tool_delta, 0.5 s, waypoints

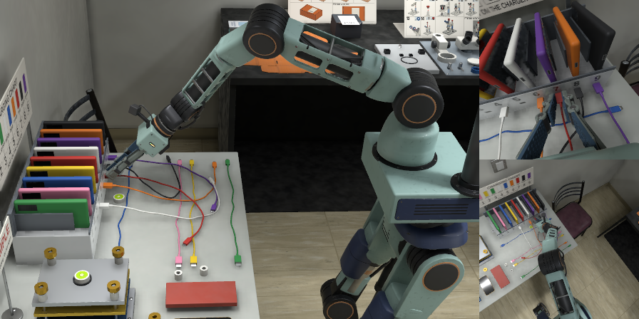R -303 978 1493, -71 71 -4, -6 -1 100, 15. Base. Camera 1041, 2 53 85, 100 -4 0

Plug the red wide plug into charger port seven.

R502500500500501500512 B500500500
